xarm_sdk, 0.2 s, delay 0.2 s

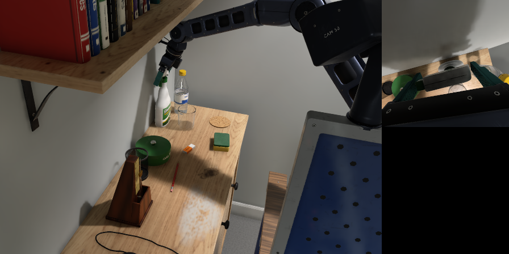R 549 784 231, 2 37 -93, 100 -5 0, 110. Camera -780 343 871, 82 19 -53, 26 -97 6
arm.set_servo_cartesian([549.2, 784.2, 230.6, -179.9, -21.8, 87.2])
arm.set_gripper_position(850)

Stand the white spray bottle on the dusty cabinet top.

arm.set_servo_cartesian([549.4, 784.9, 230.1, -179.9, -21.8, 86.9])
arm.set_gripper_position(541)
